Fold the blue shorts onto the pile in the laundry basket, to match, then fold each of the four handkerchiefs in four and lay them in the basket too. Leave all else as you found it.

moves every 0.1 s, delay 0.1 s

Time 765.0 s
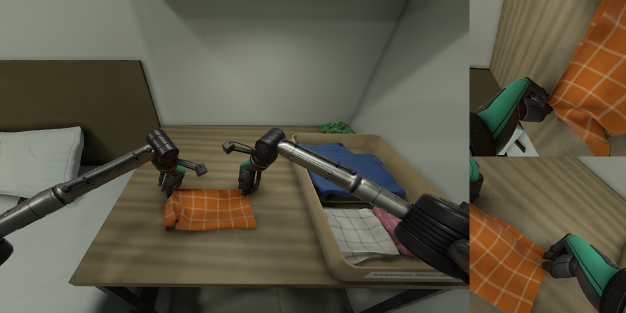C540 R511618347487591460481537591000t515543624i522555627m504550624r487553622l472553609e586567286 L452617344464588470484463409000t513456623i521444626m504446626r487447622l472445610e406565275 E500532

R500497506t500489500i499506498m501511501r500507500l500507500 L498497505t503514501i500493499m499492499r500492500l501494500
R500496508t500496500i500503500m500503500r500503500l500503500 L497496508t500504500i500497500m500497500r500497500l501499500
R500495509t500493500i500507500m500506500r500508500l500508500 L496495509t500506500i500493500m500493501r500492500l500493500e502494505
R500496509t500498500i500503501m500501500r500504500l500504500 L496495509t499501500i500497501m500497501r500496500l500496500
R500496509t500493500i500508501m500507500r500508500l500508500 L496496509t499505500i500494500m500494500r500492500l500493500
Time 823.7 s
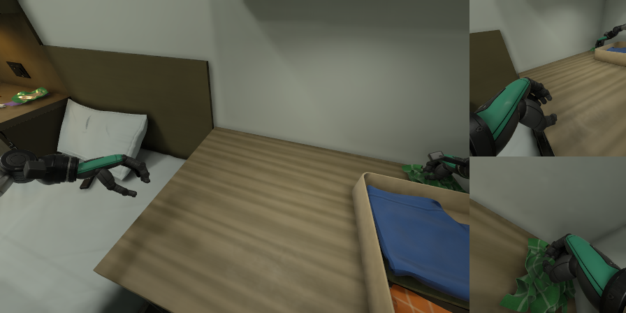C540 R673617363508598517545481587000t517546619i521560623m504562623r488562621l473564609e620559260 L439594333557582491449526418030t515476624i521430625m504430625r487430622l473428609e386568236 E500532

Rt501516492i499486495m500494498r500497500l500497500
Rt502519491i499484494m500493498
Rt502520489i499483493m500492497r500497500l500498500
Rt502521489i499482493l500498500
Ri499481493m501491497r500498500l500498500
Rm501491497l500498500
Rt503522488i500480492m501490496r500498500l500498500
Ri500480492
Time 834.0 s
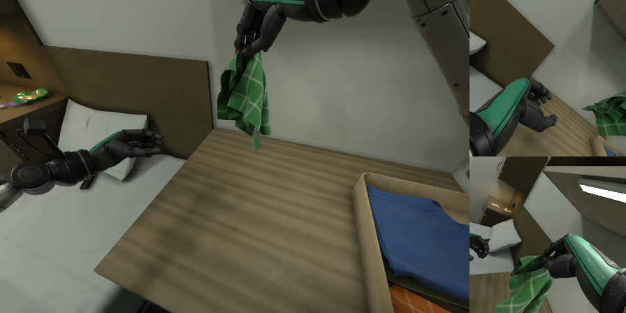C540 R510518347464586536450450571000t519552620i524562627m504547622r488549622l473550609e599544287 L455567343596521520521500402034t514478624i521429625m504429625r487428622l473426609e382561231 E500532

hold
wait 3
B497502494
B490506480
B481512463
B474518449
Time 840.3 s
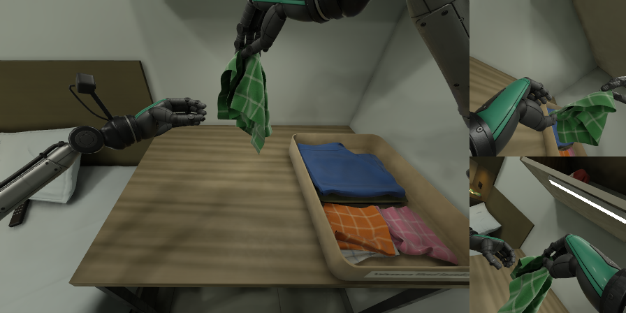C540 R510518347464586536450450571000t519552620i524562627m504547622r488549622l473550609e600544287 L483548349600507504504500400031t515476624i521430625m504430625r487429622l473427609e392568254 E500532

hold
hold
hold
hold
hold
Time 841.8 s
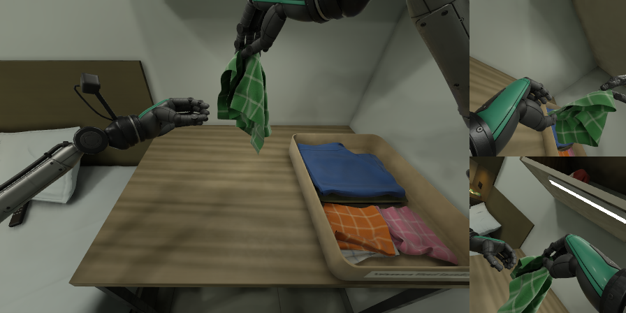C540 R510518347464586536450450571000t519552620i524562627m504547622r488549622l473550609e600544287 L486548349600507504504500400031t515476624i521430625m504430625r487430622l473428609e393568255 E500532

L515499499t500499500i500501500m500501500e504498508
L515500500
L515500500
L515500499
L509500499
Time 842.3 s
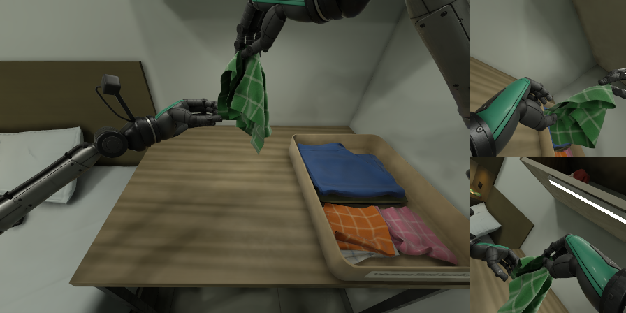C540 R510518347464586536450450571000t519552620i524562627m504547622r488549622l473550609e600544287 L494548349600507504504500400029t515475624i521431625m504431625r487430622l473428609e395569260 E500532

L503500500
hold
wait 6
Lr500503500l500503500
Lt500493499i499503500m500502500
Lt500499500i500501500l500501500
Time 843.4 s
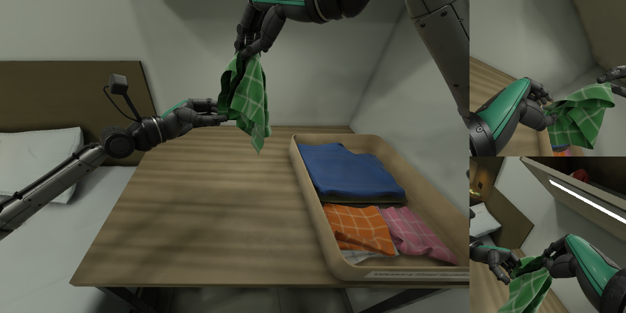C540 R510518347464586536450450571000t519552620i524562627m504547622r488549622l473550609e599544287 L497548349600507504504500400029t515475624i521431625m504431625r487431622l473429609e397570261 E500532

Lt500496499i500502500l500501500
Lt501488497i500506499m500504499
Lt500498500i500501500m500501500
Lt501492498i500504499m500503499r500503500l500504500
Lt499506502i500498501m500499501
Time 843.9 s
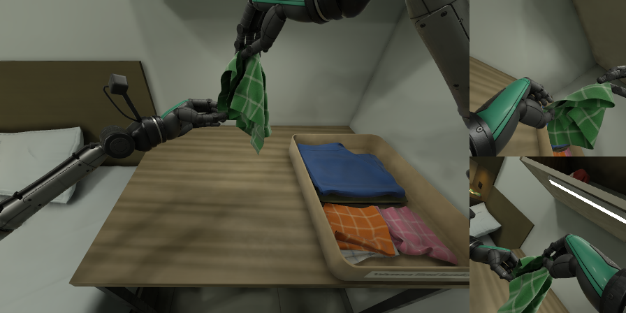C540 R510518347464586536450450571000t519552620i524562627m504547622r488549622l473550609e599544287 L497548349600507504504500400016t516466623i521436625m504435625r487433622l473431609e397570261 E500532

Lt500494498i500504499m500502499
Lt499505502i500499501m500500501
Lt500497500i500502500m500501500
Lt501491497i500505498m500503499
Lt500500501i500503500m500504500r500503500l500503500
Lt500497500i500502500m500502500
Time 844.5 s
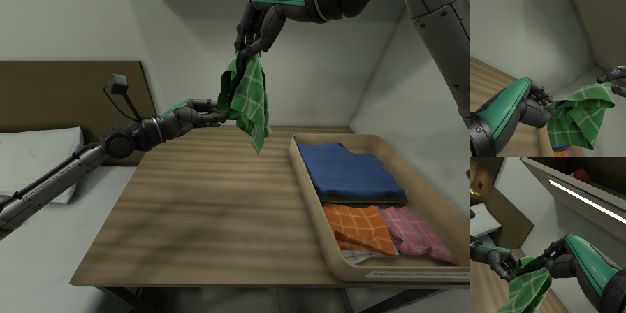C540 R510518347464586536450450571000t519552620i524562627m504547622r488549622l473550609e599544287 L497548349600507504504500400011t515464623i521438625m504436625r487436622l473434609e397570261 E500532

Lt499507503i500497502m500499501l500501500
Lt500499500i499500500m500501500r500504500l500503500
Lt501490496i500506498m500504499r500505500l500505500
Lt500497500i500504500m500504500l500504500
Lt500499501m500504500r500506500l500505500
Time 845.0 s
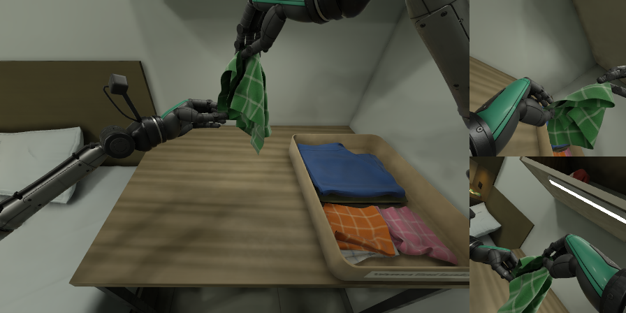C540 R510518347464586536450450571000t519552620i524562627m504547622r488549622l473550609e599544287 L497548349600507504504500400007t515462623i521441625m504439625r487441622l473439609e397570261 E500532

Li500501502m500504501r500506500l500505500
Lt500499501i500504500m500504500r500506500l500505500
Lt500497500i500506500m500505500r500506499l500505500
Lt500496500i500507499m500505500r500505500l500505500
Lt500495500i500506499m500505500l500505500
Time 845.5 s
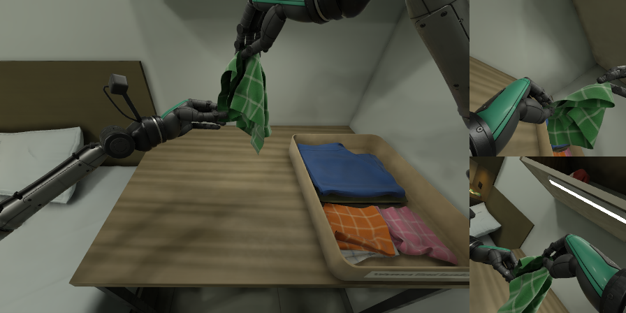C540 R510518347464586536450450571000t519552620i524562627m504547622r488549622l473550609e599544287 L497548349600507504504500400000t515460624i521446626m504446625r487450622l473446609e397570261 E500532

Lt500493499i500507498m500506499
Lt500491497i499506498m501503498
Lt502476490i498514495m501508496
Lt504464482i497520491m501509495
Lt505461478i498523489m501511494
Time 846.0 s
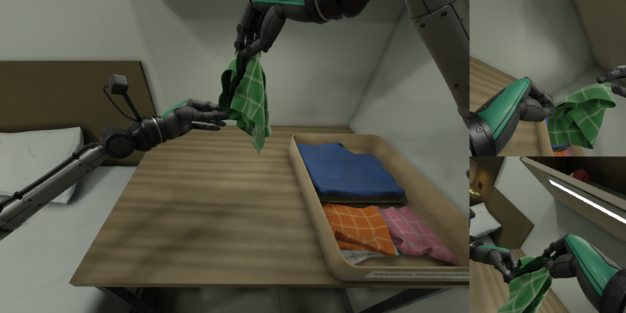C540 R510518347464586536450450571000t519552620i524562627m504547622r488549622l473550609e599544287 L497548349600507504504500400000t515460625i521448626m504449625r487453622l473451609e397570261 E500532

hold
hold
Lt507466480
hold
hold
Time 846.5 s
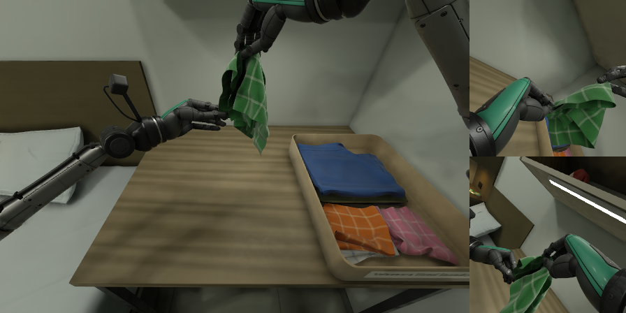C540 R510518347464586536450450571000t519552620i524562627m504547622r488549622l473550609e599544287 L497548349600507504504500400000t513455623i521449626m504450625r487453622l473451609e397570261 E500532

hold
hold
hold
hold
hold
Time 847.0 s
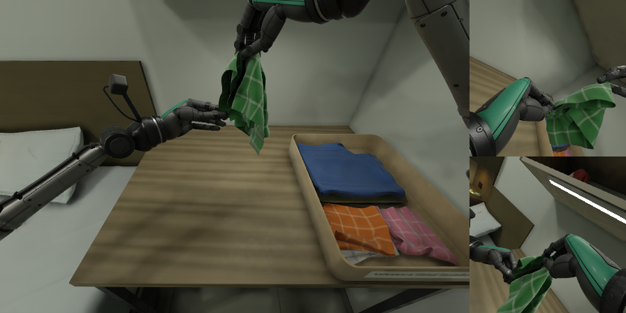C540 R510518347464586536450450571000t519552620i524562627m504547622r488549622l473550609e599544287 L497548349600507504504500400000t513455623i521449626m504450625r487453622l473451609e397570261 E500532

hold
hold
hold
hold
hold
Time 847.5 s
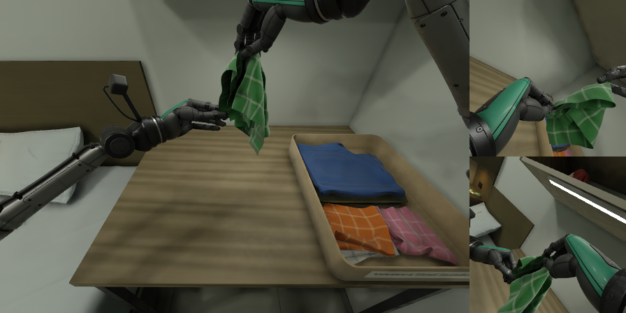C540 R510518347464586536450450571000t519552620i524562627m504547622r488549622l473550609e599544287 L497548349600507504504500400000t513455623i521449626m504450625r487453622l473451609e397570261 E500532

hold
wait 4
L495495500502502505500
L490490501504505511500
L488487502505506513500
L488488501505506513500
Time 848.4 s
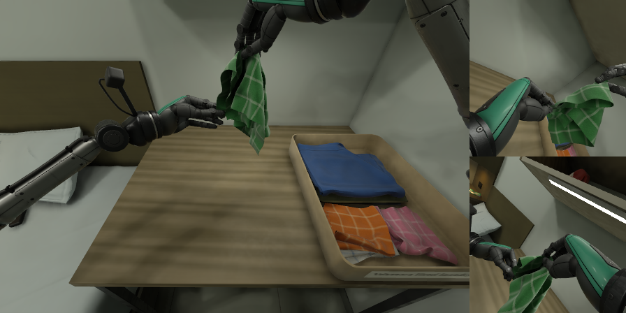C540 R510518347464586536450450571000t519552620i524562627m504547622r488549622l473550609e599544287 L495547349599514501501503400000t513455623i521449626m504450625r487453622l473451609e395567262 E500532

L488488501505505513500
L488488501505505513500
L488488501505506513500
L488488501505506513500
L489488502505506513500
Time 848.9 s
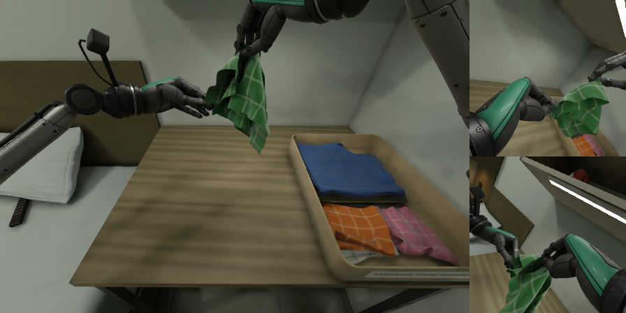C540 R510518347464586536450450571000t519552620i524562627m504547622r488549622l473550609e599544287 L488542349592538494489510401000t512454623i522449626m504449625r487453622l473451609e394560265 E500532

L490488502505505513500
L492487501505502513500
L495487500506498513500
L496486500507497514500
L497486500507497514500
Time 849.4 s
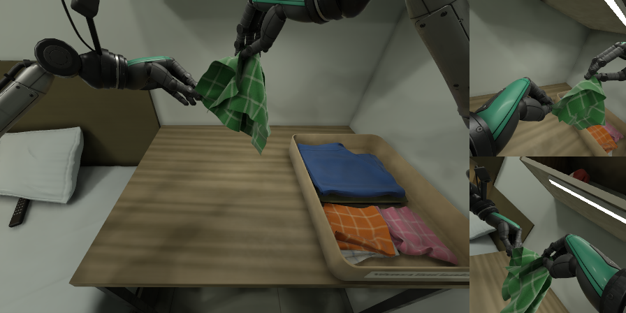C540 R510518347464586536450450571000t519552620i524562627m504547622r488549622l473550609e600544287 L483536350581559494481516403000t513453623i522449626m504449625r487453622l473451609e395553269 E500532

L497486500506497513500
L497486500506496513500
L497486500507496513500
L498486499507497513500
L498486499507497514500
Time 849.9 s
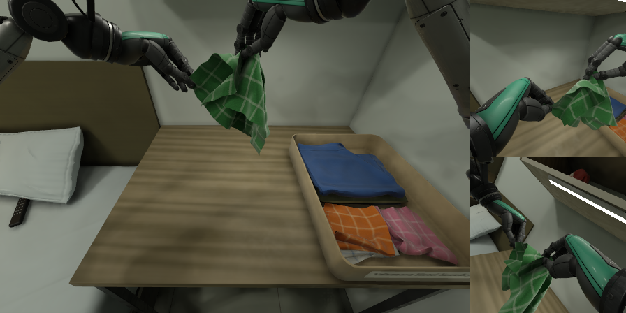C540 R510518347464586536450450571000t519552620i524562627m504547622r488549622l473550609e599544287 L481530351564577506482523404000t512453623i522448626m504448626r487453622l473451609e395546273 E500532

L497487500507496514500
L497487500506496513500
L497487500506497513500
L497487500507497514500
L498487500507497514500e504483505
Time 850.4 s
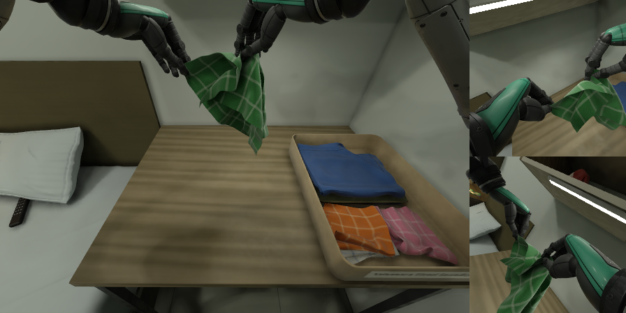C540 R510518347464586536450450571000t519552620i524562627m504547622r488549622l473550609e599544287 L478523351543588519482529406000t512453623i522448626m504448626r487453622l473451609e398538277 E500532

L498487499506497513500
L497487499506496513500
L498488500507496513500
L498489500507497513500
L499493500
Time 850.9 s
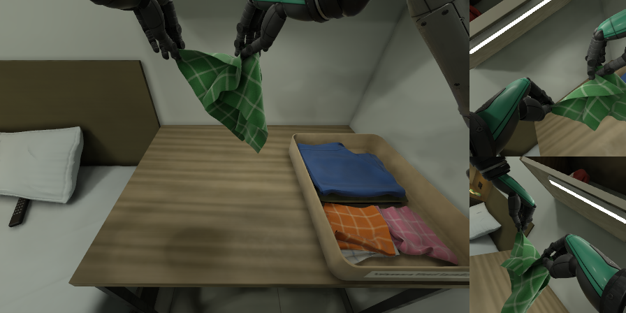C540 R510517347464586536450450571000t519552620i524562627m504547622r488549622l473550609e599544287 L476517352519593532480536409000t513453623i522448626m504448626r487453622l473451609e401530279 E500532

L499496500501499503500
hold
L500500499
hold
hold
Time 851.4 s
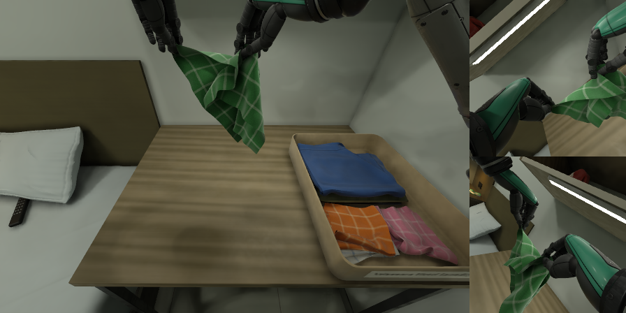C540 R510518347464586536450450571000t519552620i524562627m504547622r488549622l473550609e599544287 L475515352512593535479537410000t513453623i522448626m504448626r487453622l473451609e402528280 E500532

hold
hold
hold
hold
hold
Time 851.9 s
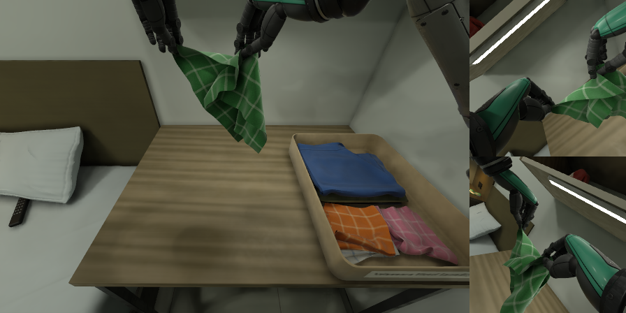C540 R510518347464586536450450571000t519552620i524562627m504547622r488549622l473550609e599544287 L476515352512593535479537410000t513453623i522448626m504448626r487453622l473451609e402528280 E500532

hold
hold
hold
hold
Rt501521488i495473489l500501500
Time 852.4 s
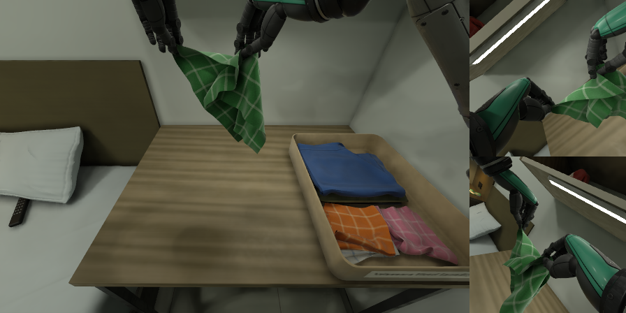C540 R510518347464586536450450571000t519552620i524562627m504547622r488549622l473550609e599544287 L476515352512593535479537410000t513453623i522448626m504448626r487453622l473451609e402528280 E500532

Rt499511494i496480492m500502500r500503500l499504500
R501499500t497493502i497490496m500508502r500508500l498508500
Rt497484505i497496498m500511504l500507500
Rt496481505m500511504r500508500l500506500
Rt496482504i498496498m500509503r500504500l501504500
Rt498491501i500502499r500504500l500505500
